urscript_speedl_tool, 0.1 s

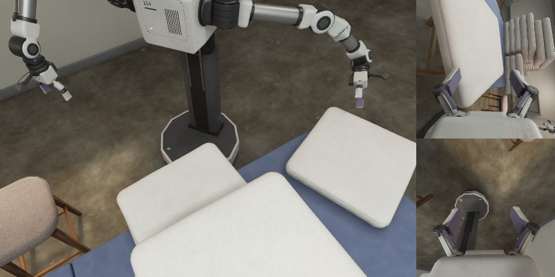R -627 724 771, 0 100 0, -91 0 42, 96. L 596 915 837, -21 38 -90, -44 -86 -26, 96. Camera 1048, -5 80 59, 100 6 0

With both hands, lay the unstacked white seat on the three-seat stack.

speedl(in_tool([0.000, 0.000, 0.000, 0.00, 0.00, 0.00]), a=5) # right
rq_move(0) # right
speedl(in_tool([-0.094, -0.087, -0.088, -0.25, 0.52, -0.46]), a=5) # left
rq_move(0) # left
